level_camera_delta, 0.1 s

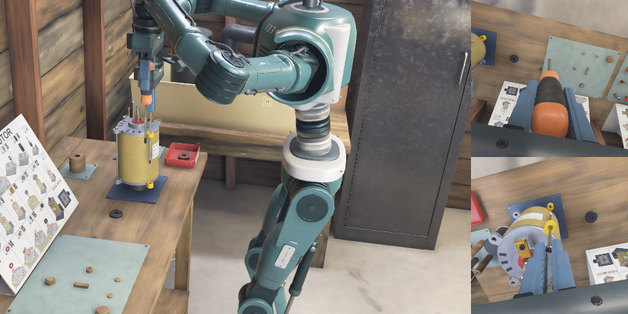R -190 627 1590, 0 100 1, -11 1 -99, 7. L -170 468 1335, -2 100 0, -12 0 -99, 29. Base. Camera 921, 3 43 90, 100 -7 0

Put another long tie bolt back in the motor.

R500535500500500500493 L500500500500500500472 B500500500
